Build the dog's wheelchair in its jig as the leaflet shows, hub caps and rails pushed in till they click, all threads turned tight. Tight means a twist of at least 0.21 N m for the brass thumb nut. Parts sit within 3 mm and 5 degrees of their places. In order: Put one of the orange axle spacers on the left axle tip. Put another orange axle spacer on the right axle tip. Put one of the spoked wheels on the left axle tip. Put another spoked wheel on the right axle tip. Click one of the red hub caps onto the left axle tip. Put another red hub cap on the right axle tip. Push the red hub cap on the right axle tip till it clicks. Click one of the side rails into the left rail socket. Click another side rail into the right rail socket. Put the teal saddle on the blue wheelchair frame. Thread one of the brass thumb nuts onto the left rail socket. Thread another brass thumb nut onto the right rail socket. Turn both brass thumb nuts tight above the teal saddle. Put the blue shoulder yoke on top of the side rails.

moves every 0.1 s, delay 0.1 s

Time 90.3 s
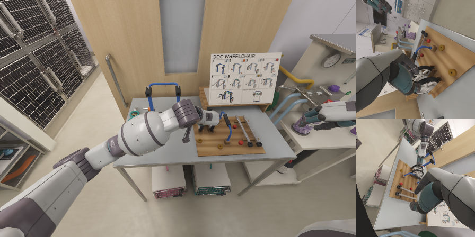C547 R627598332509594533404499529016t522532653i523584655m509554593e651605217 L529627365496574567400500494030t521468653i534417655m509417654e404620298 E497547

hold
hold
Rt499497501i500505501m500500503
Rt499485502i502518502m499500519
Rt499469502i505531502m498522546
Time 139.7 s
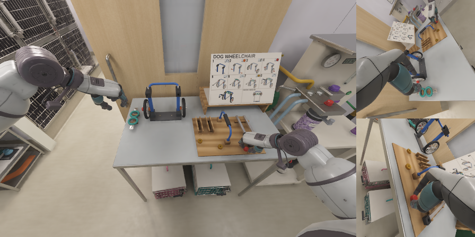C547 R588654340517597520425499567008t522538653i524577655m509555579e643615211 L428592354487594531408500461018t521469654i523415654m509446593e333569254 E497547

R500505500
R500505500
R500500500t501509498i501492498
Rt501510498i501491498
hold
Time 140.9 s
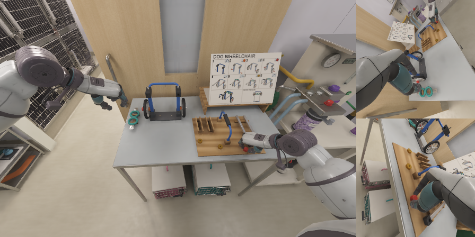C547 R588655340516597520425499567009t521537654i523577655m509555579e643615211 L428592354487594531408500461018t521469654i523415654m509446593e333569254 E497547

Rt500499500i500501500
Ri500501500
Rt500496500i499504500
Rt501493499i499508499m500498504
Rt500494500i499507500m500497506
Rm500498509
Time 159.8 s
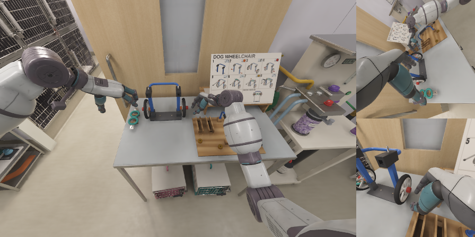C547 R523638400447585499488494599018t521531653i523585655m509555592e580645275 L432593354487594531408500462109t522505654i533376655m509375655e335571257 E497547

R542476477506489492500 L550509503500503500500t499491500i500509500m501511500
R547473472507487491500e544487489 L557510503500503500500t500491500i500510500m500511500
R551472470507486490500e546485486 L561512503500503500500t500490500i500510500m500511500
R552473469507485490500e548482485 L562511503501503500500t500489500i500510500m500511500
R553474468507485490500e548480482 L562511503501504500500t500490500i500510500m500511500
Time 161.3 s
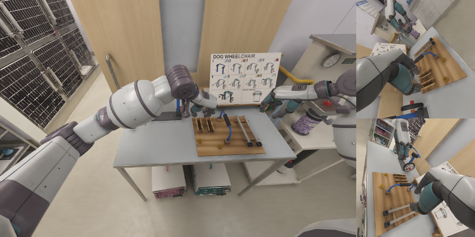C547 R601601353494599516420486558018t521531653i523585655m509555592e639618245 L525612361492594533402500478029t521467653i533418654m509418654e400599313 E497547

R554482465506486490500e515488476 L561513503501504500500
R555484465506487490500e511490476 L562510504501504499500
R553490466506488490500e509492475 L561514503500504499500
R547493469505490491500e513485470 L561510504501503499500
R540497473503491493500e517478465 L561513504501503499500i499500500
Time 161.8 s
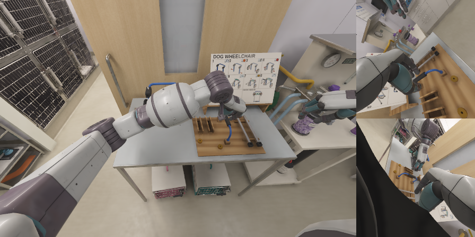C547 R631593334507595530407496535018t521531653i523585655m509555592e647611228 L561619363494594533401499485028t521466653i534418655m509418655e434601321 E497547

R530498481502494495500e516477469 L562512504501504499500
R519499488502496497500e508486481 L562512504501504499500e547476511
R509501494 L560516503500503499500e540455519
L556519505500503499500e537444521
L548532504500504499500e535458513
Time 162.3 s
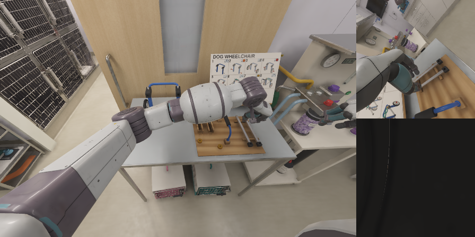C547 R641592329510594533404500529018t521531653i523585655m509555592e650605220 L590625365496594534401499490028t521466654i533418655m509418655e454591326 E497547

L538542503500504499500e532487500
L526543502e524509492
R500499500 L516538502500502498500e516516490
L507528504
L501519505
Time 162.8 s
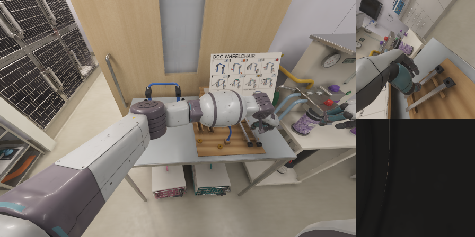C547 R641592329510594533404500529018t521531653i523585655m509555592e650605219 L606645366498594534400499495028t521466654i533418655m509418655e471584326 E497547

L499510504
hold
hold
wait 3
Rt501498500i500502500m499500501
Rt500489502i500513502m499501512
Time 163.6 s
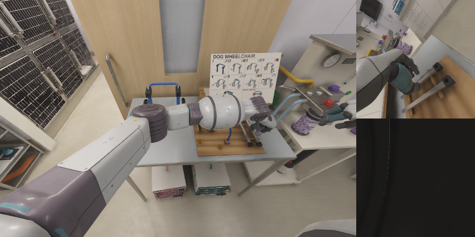C547 R641592329510594533404500529018t521531653i523585655m509555592e651605219 L606648367499594534400500495028t521466654i533418655m509418655e472587325 E497547

Rt500474503i503528502m498516541
Rt500465501i507535500m499552557
Rt501466497i506530497m499569546
Ri508517496m502552519
Rm502530502
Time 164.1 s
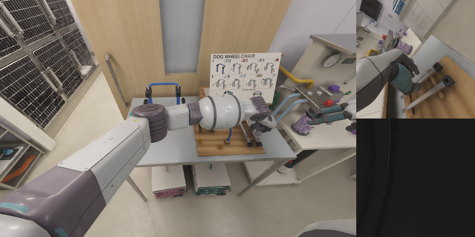C547 R641592329510594533404500529113t522489653i530627654m507618655e651605219 L606648367499594534400500495028t521466654i533418655m509418655e471587325 E497547

Rt500497499m502512499
Ri501501500
hold
Rt500506501i500494501m500498500 L500501500
Rt500510501i500490501m500495500 L499507503
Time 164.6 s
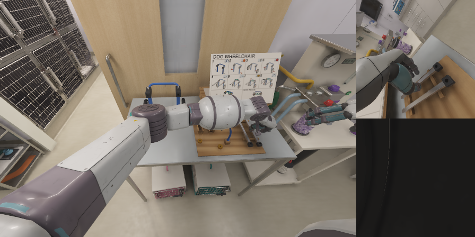C547 R641592329510594533404500529119t522487652i533630654m509630655e651605219 L606648367499594534400500495028t521466654i533418655m509418655e471587325 E497547

Rt500512501i500489501m500491500 L497513505
Rt499511500i500490500m500490500 L497515505
Rt499511500i500490500m500489500 L499512504
Rt500511500i500489500m500489500 L500507503
Rt500511500i500489500m500489500
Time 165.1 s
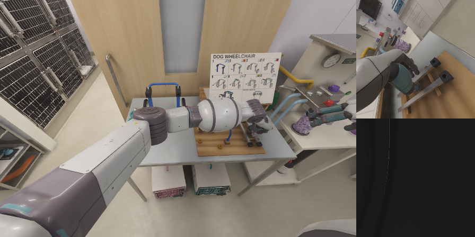C547 R641592329510594533404500529089t521505653i533612655m509616654e651605219 L605654369499594534400500495028t521466654i533418655m509418655e472589324 E497547

Rt500511500i500489500m500489500
Rt500511500i500490500m500489500
Rt500510500i500490500m500489500
Rt500509500i500489500m500489500
Rt500508500i500489500m500489500
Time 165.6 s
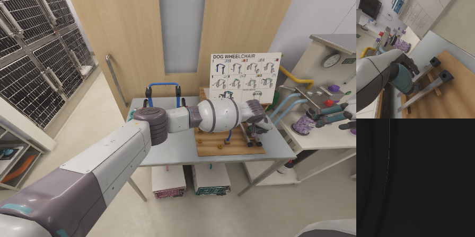C547 R641592329510594533404500529052t521522653i533593655m509597655e651605219 L605654369499594534400500495028t521466654i533418655m509418655e472589324 E497547

Rt500508500i500489500m500489500
Rt500509500i500495500m500489500
Rt500502500i500496500m500495500
Rt500503500m500496500
Rt500499500m500499500
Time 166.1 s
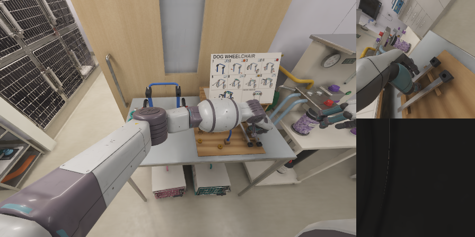C547 R641592329510594533404500529032t521531653i533583655m509584655e651605219 L605654369499594534400500495028t521466654i533418655m509418655e472589324 E497547

Rt500505499i500497499m500497499 Lt500497500i500502500m500502500
Rt500502500i501500500m500499500 Lt500494500i500505500m500506500
Rt500503499i500499499m500498499 Li500505500
Rt501508498i500496499m500496499 Lt500494500i500506500m500506500
Rt500500501i500501500m500501500 Lt500495500i500506500m500506500
Rt500498501 Lt500495500i500506500m500506500
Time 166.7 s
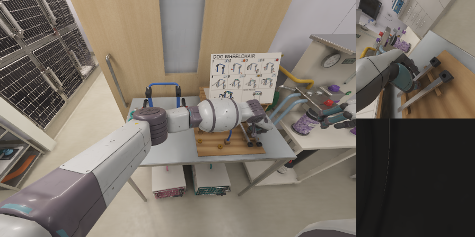C547 R641592329510594533404500529021t522537652i534579654m509579653e651605219 L605654369499594534400500495014t522459654i533424655m509425655e472589324 E497547

Lt500495500i500506500m500506500
Lt500499499i500502499m500502499
Lt500492497i500503498m500503497
Lt501485495i499506497m499506496
L500498500t502480493i499508497m499508496
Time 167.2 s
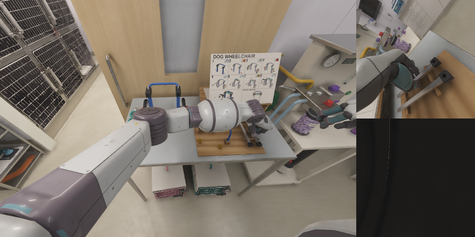C547 R641592329510594533404500529028t522534653i534582654m509582654e651605219 L605654369499594534400500495008t521457653i534428654m509429654e472589324 E497547

L500491500t502482494
L500483500
L500473500
L498464499e496480509
L494452497e491475512
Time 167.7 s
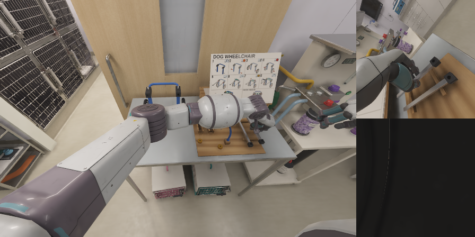C547 R641592329510594533404500529028t522534653i534582654m509582654e651605219 L605644369499594534400500495007t522456653i534428654m509429654e470584326 E497547

R499501500 L486447497e483474514
R495504503500499500500 L467458496e465481514
R490508507500498499500 L448474495e446482514
R482513513500497499500 L435485496e436486511
R475519518500496500500 L432488496499500501500
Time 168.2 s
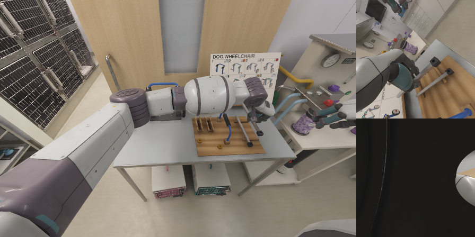C547 R638595331510594533404500527028t522534653i534582654m509582654e650605220 L589625367499594535400501495007t522456653i534428654m509429654e456575332 E497547

R469526523500494500500 L432491495
R466530526500493500500 L434491494
R463532528500493500500 L435491494499499501500e436493493
R461533529500493500500 L434491495e437491490
R460533530500492500500 L433490495e437490486
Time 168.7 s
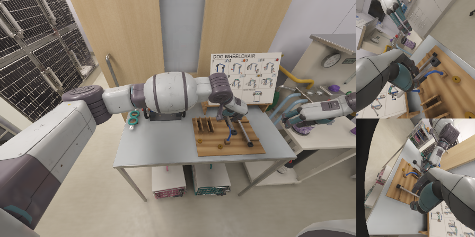C547 R621609343506594533401501516028t522534653i534582654m509582654e650606226 L555620363498594535400500495007t522456653i534428654m509429654e422572331 E497547

R461534530501492501500 L432491495e437491481
R462536529501492501500 L433491495e438490478
R464539527501492500500 L434491495e439490475
R469543523500493500500 L434491495e441489471
R475544520500494500500 L434490495e442488467
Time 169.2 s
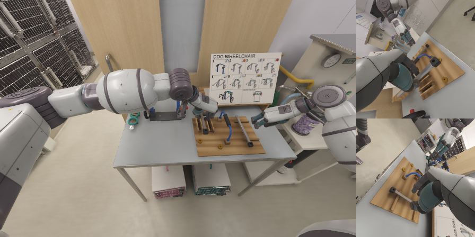C547 R600631359501594534400501501028t522534653i534582654m509582654e645611241 L517614360498594535400500494007t522456653i534428654m509429654e383567318 E497547

R482541515501495500500 L433490495e444487463
R488535511501496500500 L433492494499499501500e446487460
R494525508 L433491494e449486457
R498517506500499500500 L434491495e452486454
L434495497e456488452
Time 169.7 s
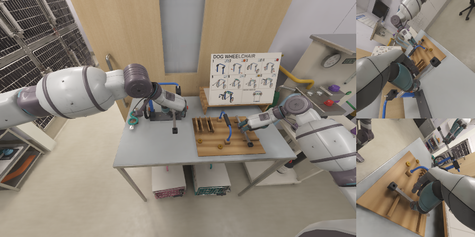C547 R594646365499594534400500495028t522534653i534582654m509582654e639617246 L486609357497594535400500494007t522456653i534428654m509429654e360561301 E497547

R500502501 L436500499e461490452
L443504501e469493458
L453505504e478495467
L471504509
L486502513
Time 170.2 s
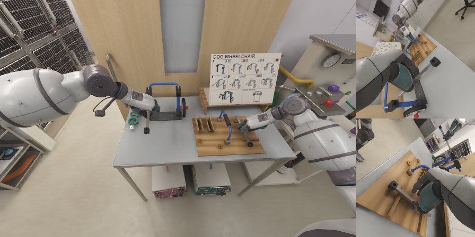C547 R594647366499594534400500495028t522534653i534582654m509582654e639618247 L457610358497594534400500494007t522456653i534428654m509429654e341557277 E497547

L497501510i498509497
R501501500
hold
hold
L499500499
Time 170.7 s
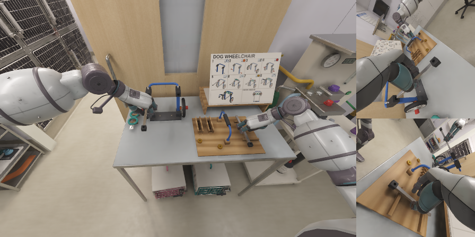C547 R594648366499594534400500495028t522534653i534582654m509582654e638618246 L456610361497594534400499494007t522456653i534429654m509429654e341557278 E497547

hold
hold
hold
hold
hold
L499499502500500499500
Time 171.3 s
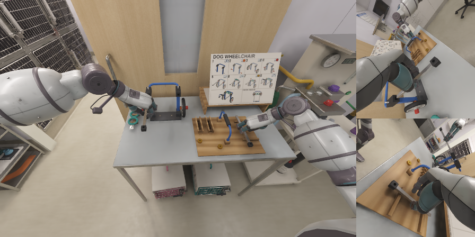C547 R594648366499594534400500495028t522534653i534582654m509582654e638618246 L456610361497594534400499494007t522456653i534429654m509429654e341557278 E497547

L498499505500501499500
L498500506499501498500
L498500506
L498500506500501499500
L498499506
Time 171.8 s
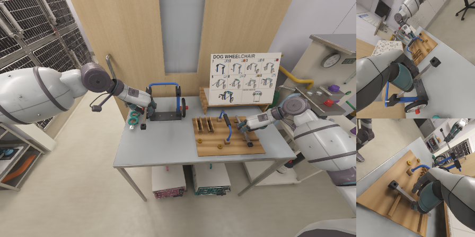C547 R594648366499594534400500495028t522534653i534582654m509582654e638618246 L455610363499594533400501495007t522456653i534429654m509429654e341557278 E497547

L499500505
L500500505
L500500506
L500500506
hold
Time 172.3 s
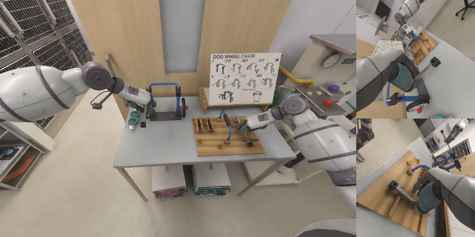C547 R594648366499594534400500495028t522534653i534582654m509582654e638618246 L454610366500594534400501495007t522456653i534429654m509429654e342558279 E497547

hold
hold
Lt504471489i497515495m499514494
Lt507457478i496523490m498521489
L500499502t507454475i495524489m498522488
L499499505499500500500t507453475i494525489m497523488
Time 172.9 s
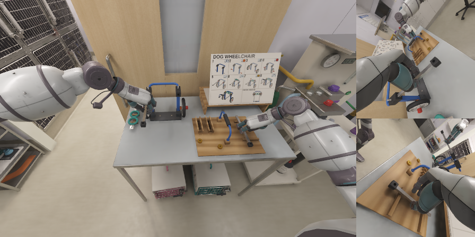C547 R594648366499594534400500495028t522534653i534582654m509582654e638618246 L454610366500594534400501495005t522455653i535429654m509429654e342558280 E497547

L499499508i496525488m498523487
L499499509m499524487
L500499508499500499500m495523487
L500499509
L500499509499500500500
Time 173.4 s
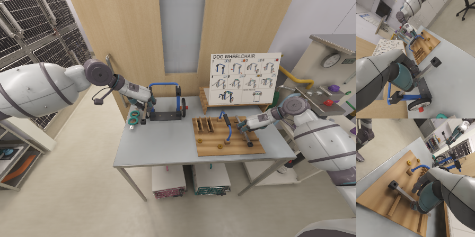C547 R594648366499594534400500495028t522534653i534582654m509582654e638618247 L454609371501595532400502495005t523455653i535430654m512429654e344558282 E497547

L500499509
L499499509499500500500
L498499511e503497506
L498500512
Li493523489
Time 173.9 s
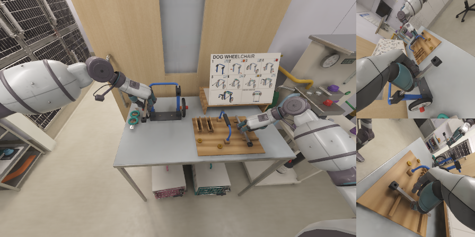C547 R594647366499594534400500495028t522534653i534582654m509582654e638618247 L454608373501595530400502496005t525455653i536429654m513429654e345558285 E497547

hold
hold
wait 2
L499502508
L499502505
L499502503
